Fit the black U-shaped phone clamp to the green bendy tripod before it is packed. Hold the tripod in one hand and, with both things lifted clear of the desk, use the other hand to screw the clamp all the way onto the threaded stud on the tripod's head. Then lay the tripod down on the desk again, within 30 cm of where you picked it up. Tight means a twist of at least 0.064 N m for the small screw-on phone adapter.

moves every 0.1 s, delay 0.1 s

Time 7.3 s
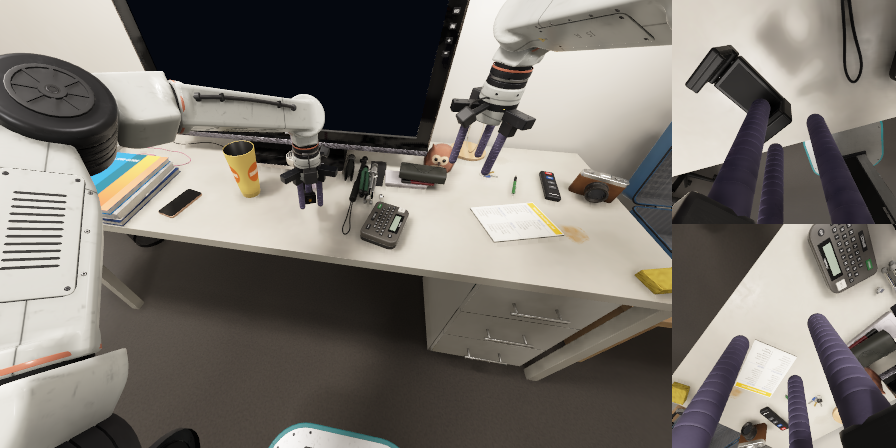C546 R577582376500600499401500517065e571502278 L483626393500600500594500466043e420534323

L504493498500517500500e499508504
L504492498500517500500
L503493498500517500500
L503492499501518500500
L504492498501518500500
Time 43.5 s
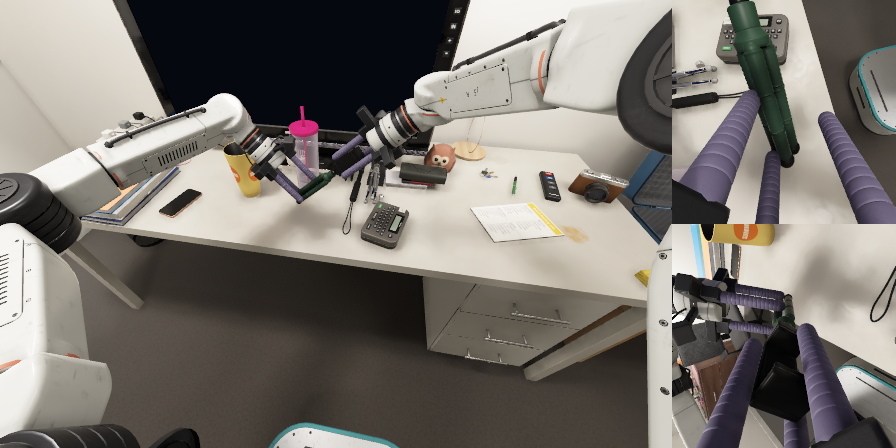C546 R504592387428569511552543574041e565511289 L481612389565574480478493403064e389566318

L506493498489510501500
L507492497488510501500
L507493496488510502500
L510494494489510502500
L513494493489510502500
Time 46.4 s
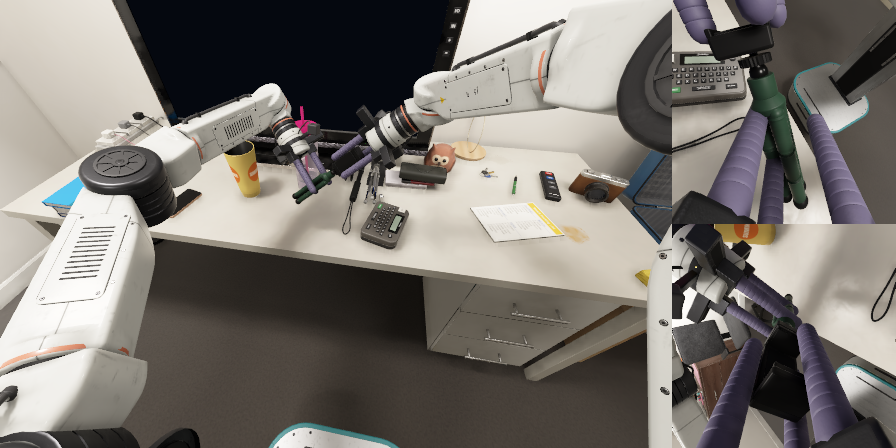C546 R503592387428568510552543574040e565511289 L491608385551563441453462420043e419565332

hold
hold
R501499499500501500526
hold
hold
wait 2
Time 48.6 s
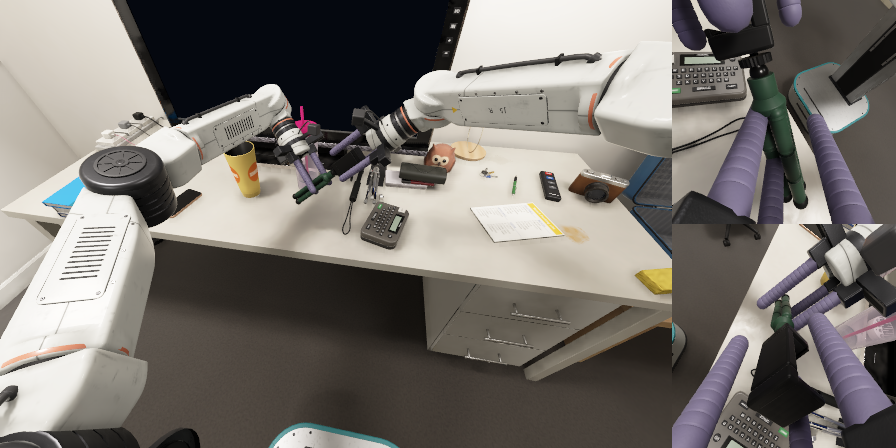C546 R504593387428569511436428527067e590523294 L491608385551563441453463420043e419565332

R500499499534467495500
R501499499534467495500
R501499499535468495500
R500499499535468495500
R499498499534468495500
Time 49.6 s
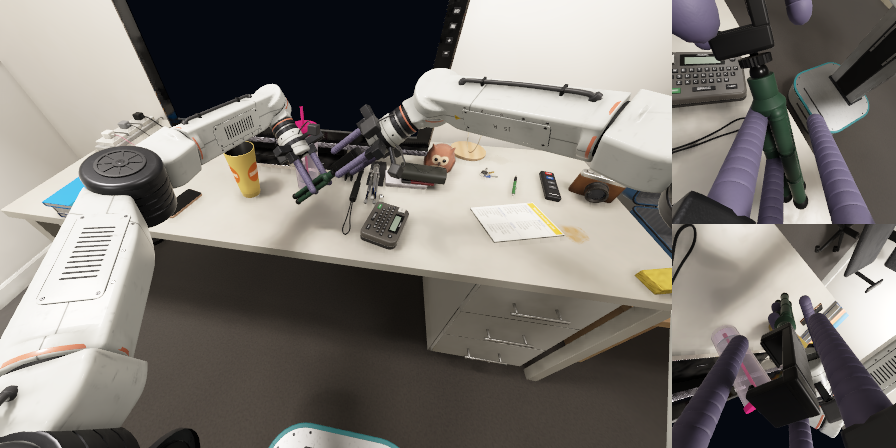C546 R503592388428568511498513401067e602539298 L491608385551563441453463420043e419565332

R499499498534468494500
R500499498535468494500e505521506
R500499498534468495500
R500499498534468495500
R500499498534467495500
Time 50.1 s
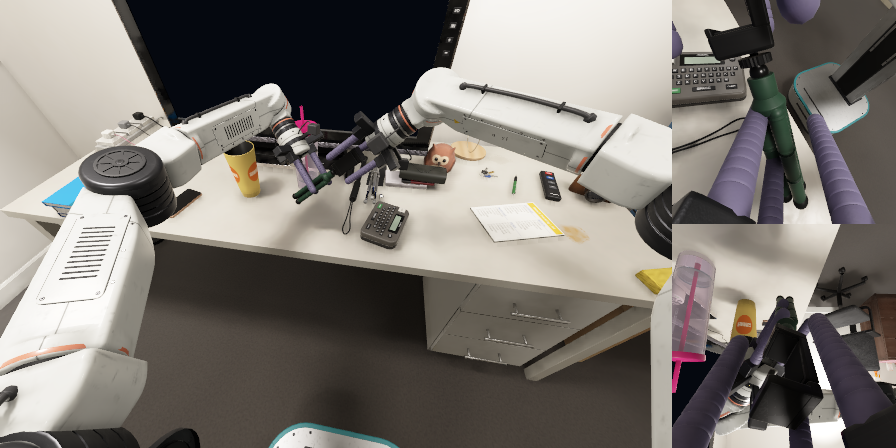C546 R503592388428569511550562439067e606549300 L491608385551563441453463420043e419565332

R500499498534467495500
R500499498534468495500
R500500498533469495500
R500500498533469495500e500522505
R500499498533469495500
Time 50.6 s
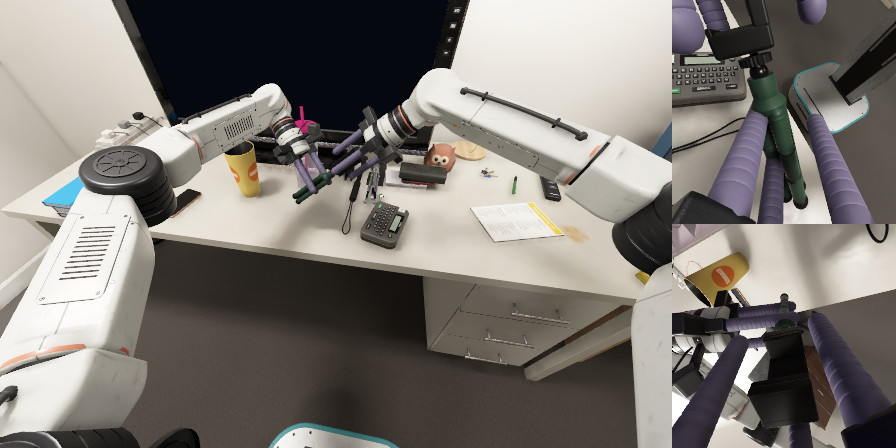C546 R502592387428569510569568524067e607559302 L491608385551563441453463420043e419565332

R500499498530472496500
R500499498522480497500
R500500498514486498500
R500499499512489498500
R500499499512490499500
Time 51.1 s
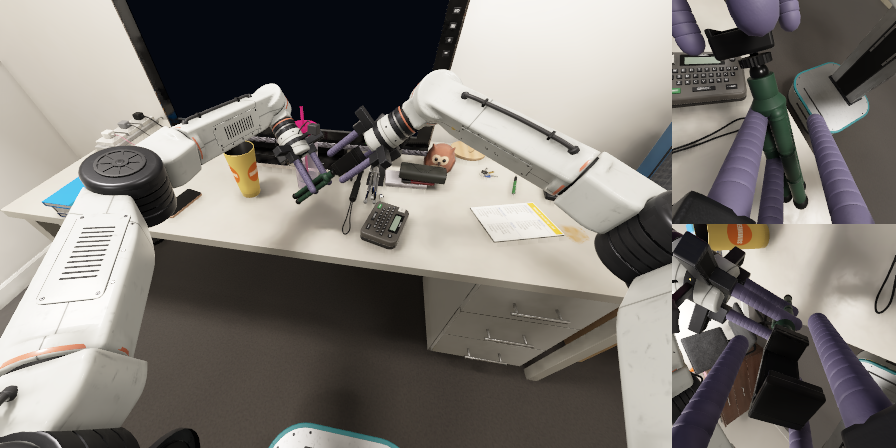C546 R502593387428569511553544573067e608564303 L491608385551563441453463420043e419565332

R500499498511489499500e497512503
R500499498511489498500e494523505
R500500499508493498500e494524505
hold
hold
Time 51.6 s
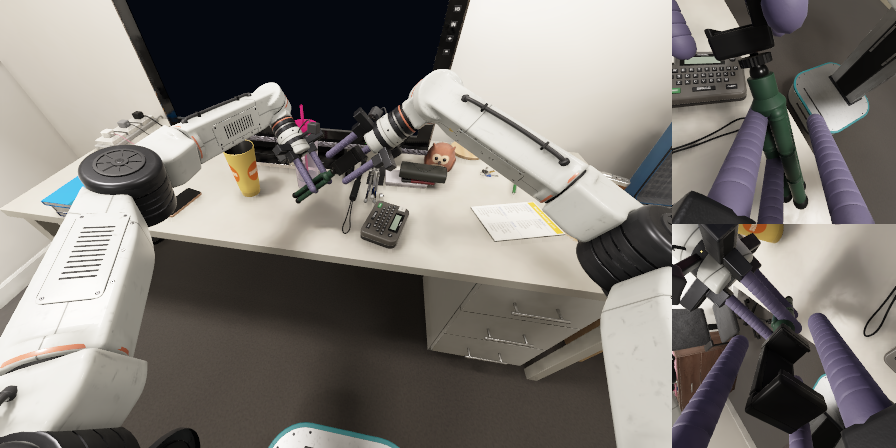C546 R502593387428569511543532584067e607572304 L491608385551563441453463420043e419565332

R501499498500500500500
R501499499500500500460
R500499499500500500460
R500499499500500500460
hold
R501499498500500501460
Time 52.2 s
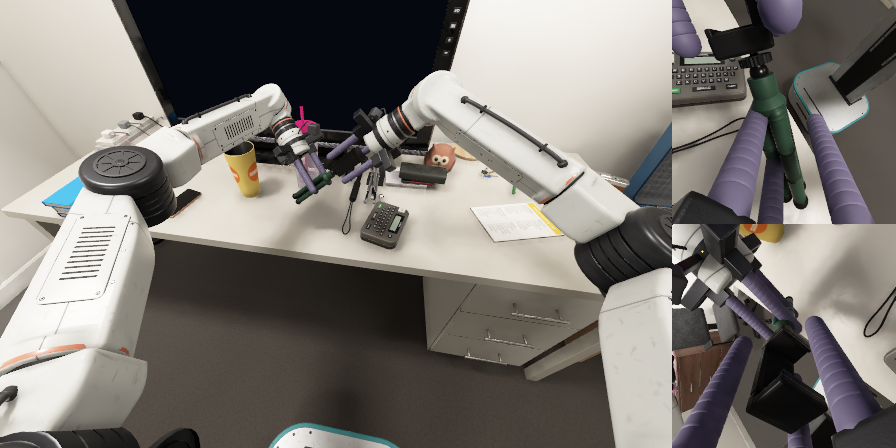C546 R502593387428569511543532584042e607572304 L491608385551563441453462420043e419565332

R501498499500500501460
R500498499500500500460
R500498499500500500460
hold
hold
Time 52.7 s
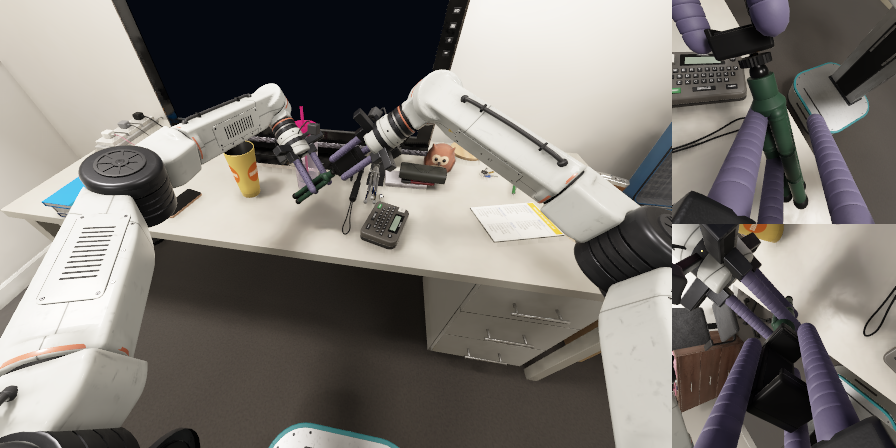C546 R502593387428569510543532584042e606572304 L491608385551563441453462420043e419565332

hold
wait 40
R500499499491510502500
R500499499477523504500
R500498499470529506500
R500498500468531506500e499487499
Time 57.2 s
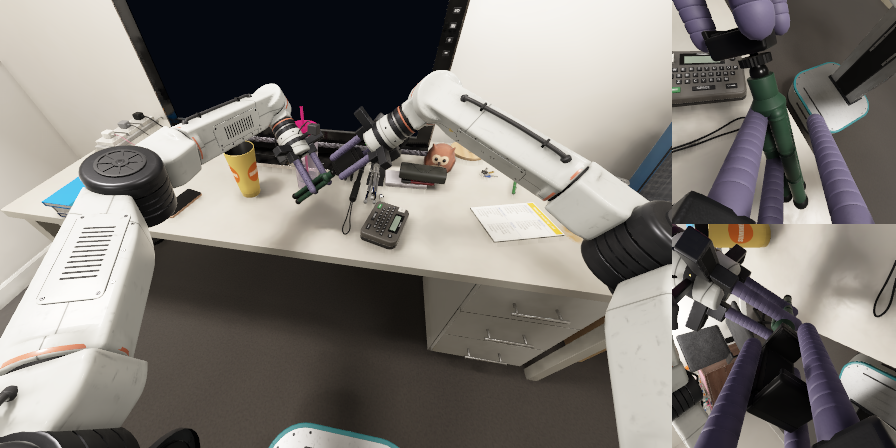C546 R502593387428569510561556556042e607567303 L491608385550563441453462420043e419565332

R500498500468531505500
R500498500468531505500
R500498500468531506500e498490500
R500498500468531506500
R501499501468531505500
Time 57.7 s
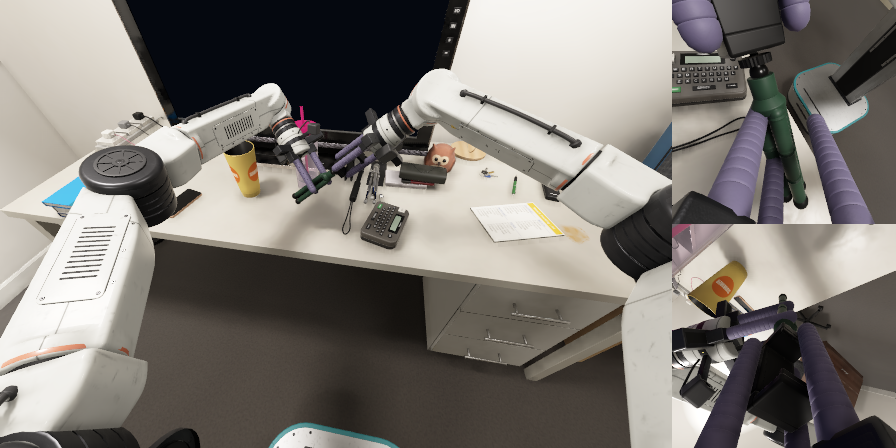C546 R502593387428569510562570465042e607559302 L491608385551563441454462420043e419565332

R501499501468532505500
R501499500467532505500 L500499497501501500500
R501499500467532505500
R501499500467533505500e494487499
R501500500466533505500
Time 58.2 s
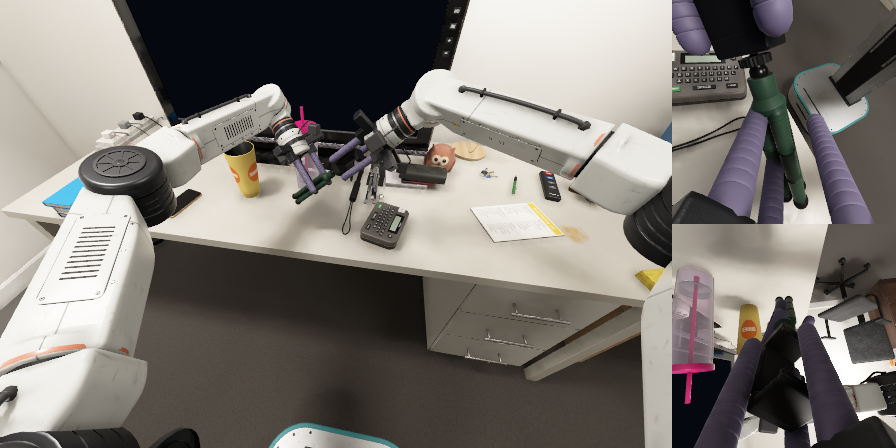C546 R502593388428568510520535409042e605549300 L491608385551563441454462420043e419565332

R502500500466532505500
R502500500466532505500
R501500499466533505500
R501500499466533505500
R501499498465533506500
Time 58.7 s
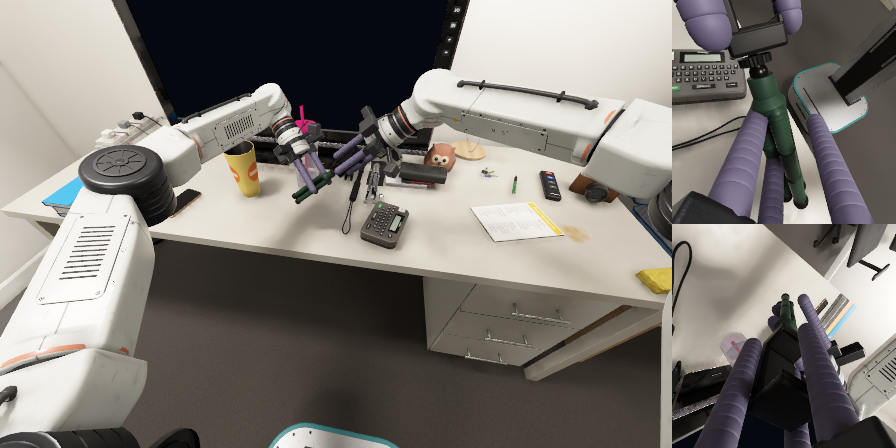C546 R503593388428569511459471413042e602539298 L491608385550563441455462420042e419565332

R501500498465534506500
R501500498465534506500e491489499
R501499498465534506500
R500499498465534506500
R500499498465534506500
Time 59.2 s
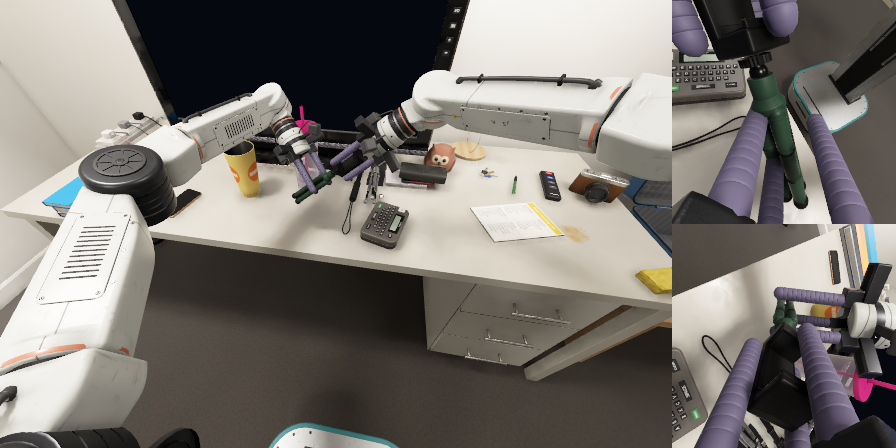C546 R503593387428569510430429490042e596530296 L491608385550564441454462420042e419565332

R500499498466533506500
R500499498467532506500
R500499499467532506500
R500499499466533506500
R500499499466533505500
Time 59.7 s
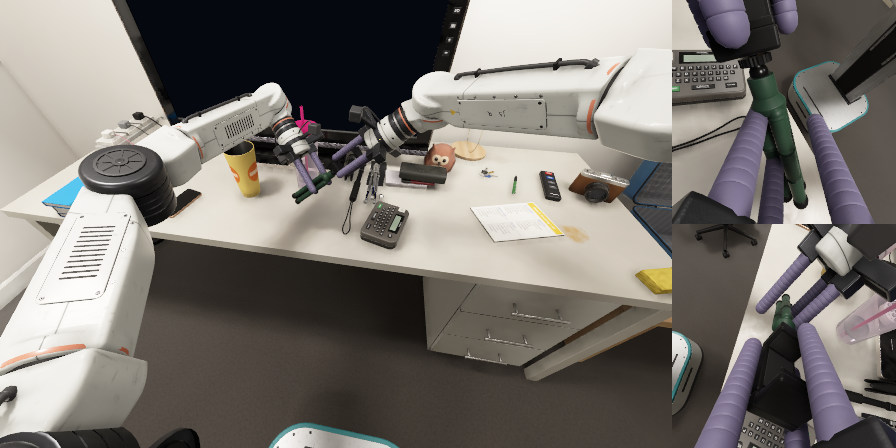C546 R503593387428568510458445572041e589522294 L491608385550563441454462420042e419565332

R499498498467533505500
R499498498467532505500
R499498499468531505500
R500499499468531505500
R500499500469531505500
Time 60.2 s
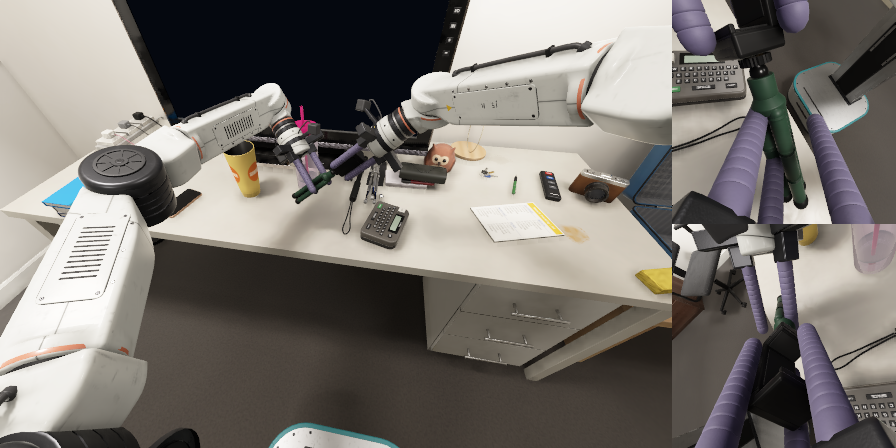C546 R502593387428569510522509597041e581516292 L491608385550563441454462420042e419565332

R499499500470529505500
R500498499480519503500
R500499499493508501500
hold
hold
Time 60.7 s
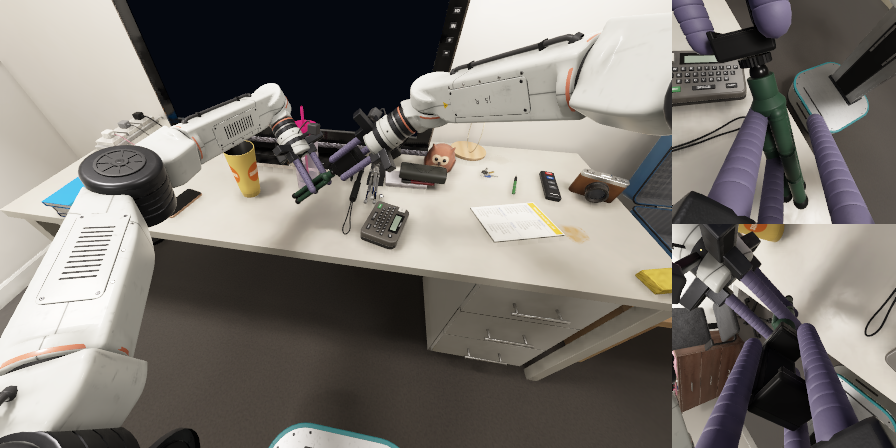C546 R502593387428569510543533584041e577515291 L491608385551563441454462420042e419565332

R500499500501500500525
hold
hold
hold
R501500498
hold
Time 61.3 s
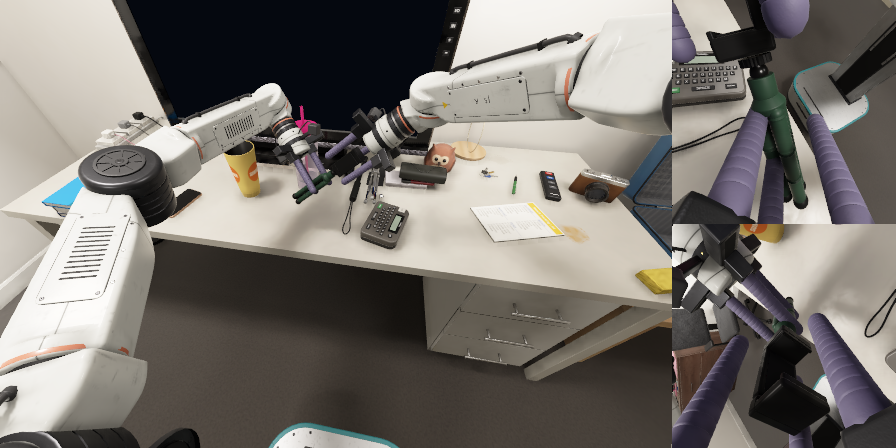C546 R502593387428569511543532584066e577515291 L491608385550563441453463420042e419565332

R501499498501499500500
R501499498511489499500
R501499498524477497500
R501500499530472496500
R501499499532470495500e516512506
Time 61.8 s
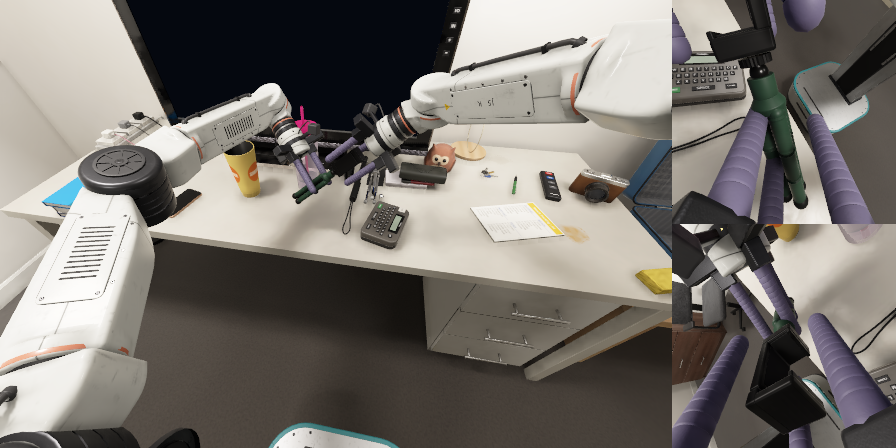C546 R502593387428568511517503598066e581517292 L491608385550563441453463420042e419565332

R502499498533469495500
R502500499533469495500
R501500499534468495500
R501499499534468495500
R501499499534468495500
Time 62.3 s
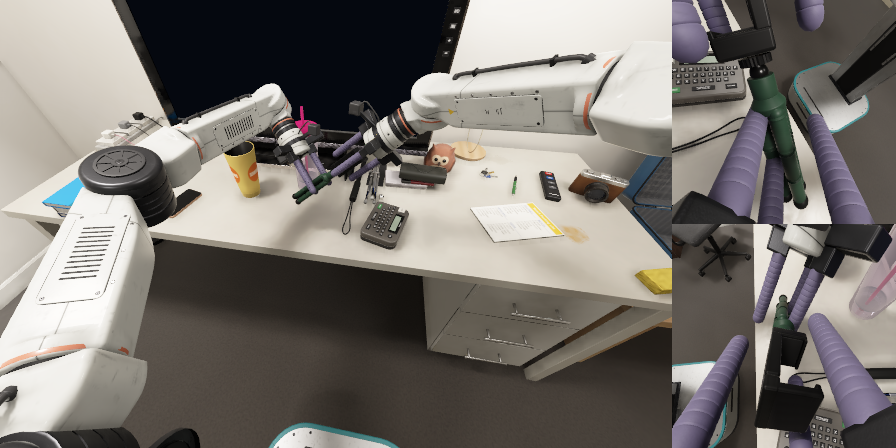C546 R503594387428569511454441566066e589522294 L491608385550563441453463420042e419565332

R501499499534468495500
R501499500534468495500
R501499500534468495500
R501499500534467495500
R501498499535467495500
